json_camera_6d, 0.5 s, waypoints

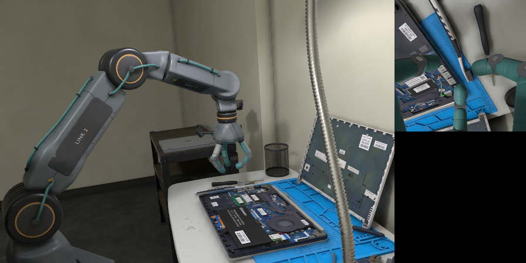R 103 114 1095, 9 97 23, 73 -22 65, 40, tips 0 -35 137, 21 12 133, -21 12 133. Camera 442, -9 -97 -23
{"arm": {"position": [0.103, 0.114, 1.095], "rotation": [-0.680, -0.110, 0.725, 0.728, -0.217, 0.650], "gripper": 0.040, "thumb": [0.000, -0.035, 0.137], "index": [0.021, 0.012, 0.133], "middle": [-0.021, 0.012, 0.133]}}

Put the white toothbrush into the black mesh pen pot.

{"arm": {"position": [0.121, 0.123, 1.091], "rotation": [-0.596, -0.128, 0.793, 0.797, -0.216, 0.564], "gripper": 0.026, "thumb": [0.000, -0.022, 0.133], "index": [0.018, 0.010, 0.133], "middle": [-0.018, 0.010, 0.133]}}
